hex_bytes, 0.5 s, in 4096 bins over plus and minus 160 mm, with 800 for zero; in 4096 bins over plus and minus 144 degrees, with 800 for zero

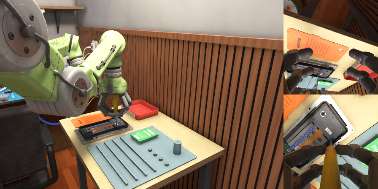R -99 327 687, 0 100 0, 99 0 -10, 11, tips 19 -13 130, 18 14 130, -18 5 129, -18 -5 130. L -225 322 862, 34 91 -25, 60 0 80, 60, tips 18 38 139, 18 -38 139, -18 -38 138, -18 38 138. Base. Camera 1218, 0 34 94, 100 0 0

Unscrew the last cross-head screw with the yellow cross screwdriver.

82277D804800800A17FFF80080080080080080080080080080080080080080080080080080086E800800800800800800800800800800800800800800800
